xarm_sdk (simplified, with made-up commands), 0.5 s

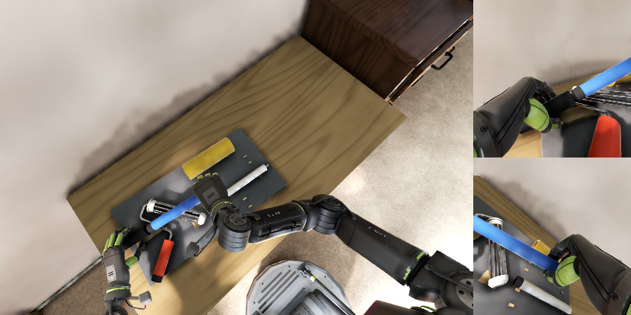R 588 9 945, 26 -16 -95, 96 -6 28, 23, tips 15 26 124, 20 65 126, 4 64 125, -13 57 121, -27 60 109. L 646 262 852, 44 -58 -69, -83 4 -56, 47, tips 15 -16 124, 21 -77 126, 4 -78 125, -12 -78 122, -28 -80 109. Base. Camera 387 64 1668, 29 -25 -92, -66 -76 0
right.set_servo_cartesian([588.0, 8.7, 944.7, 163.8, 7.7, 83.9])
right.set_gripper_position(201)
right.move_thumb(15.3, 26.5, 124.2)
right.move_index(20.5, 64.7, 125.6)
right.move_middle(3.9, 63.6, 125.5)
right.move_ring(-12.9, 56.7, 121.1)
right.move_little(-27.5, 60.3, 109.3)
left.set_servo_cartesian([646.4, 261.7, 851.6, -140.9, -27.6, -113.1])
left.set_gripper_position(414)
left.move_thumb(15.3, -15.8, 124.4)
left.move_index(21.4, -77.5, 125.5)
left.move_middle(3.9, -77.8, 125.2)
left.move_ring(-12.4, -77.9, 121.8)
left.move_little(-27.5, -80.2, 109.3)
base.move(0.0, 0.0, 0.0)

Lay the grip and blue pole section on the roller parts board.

right.set_servo_cartesian([588.2, 8.4, 945.0, 163.8, 7.7, 84.0])
right.set_gripper_position(69)
right.move_thumb(16.5, 56.4, 113.2)
right.move_index(20.6, 45.5, 118.6)
right.move_middle(4.3, 54.5, 122.1)
right.move_ring(-12.1, 55.6, 120.6)
right.move_little(-27.6, 60.9, 109.3)
left.set_servo_cartesian([638.5, 229.8, 864.1, -135.7, -27.0, -114.2])
left.set_gripper_position(336)
left.move_thumb(15.3, -24.4, 123.5)
left.move_index(21.4, -72.8, 125.5)
left.move_middle(3.9, -75.5, 125.2)
left.move_ring(-12.4, -75.9, 121.8)
left.move_little(-27.5, -78.2, 109.3)
base.move(-0.1, 0.1, 0.0)
